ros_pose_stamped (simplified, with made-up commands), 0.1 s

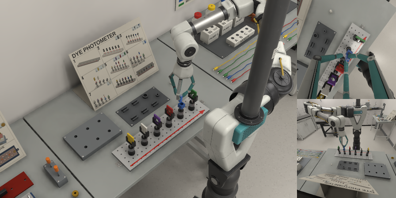R 391 -136 157, 3 1 -100, -100 -4 -3, 17, tips 0 -20 199, 11 5 199, -11 5 199. Base. Camera -378 707 1406, 51 -43 -75, -65 -76 0
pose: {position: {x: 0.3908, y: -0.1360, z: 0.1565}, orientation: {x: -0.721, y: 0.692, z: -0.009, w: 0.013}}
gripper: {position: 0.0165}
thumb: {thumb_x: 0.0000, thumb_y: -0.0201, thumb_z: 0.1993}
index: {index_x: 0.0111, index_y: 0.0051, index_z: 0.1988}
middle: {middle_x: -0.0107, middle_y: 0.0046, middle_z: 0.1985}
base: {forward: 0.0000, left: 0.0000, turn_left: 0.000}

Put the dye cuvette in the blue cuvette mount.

pose: {position: {x: 0.3792, y: -0.1286, z: 0.1583}, orientation: {x: -0.725, y: 0.689, z: -0.005, w: 0.011}}
gripper: {position: 0.0020}
thumb: {thumb_x: 0.0000, thumb_y: -0.0203, thumb_z: 0.1994}
index: {index_x: 0.0059, index_y: 0.0038, index_z: 0.1972}
middle: {middle_x: -0.0051, middle_y: 0.0038, middle_z: 0.1968}
base: {forward: 0.0001, left: -0.0001, turn_left: 0.000}
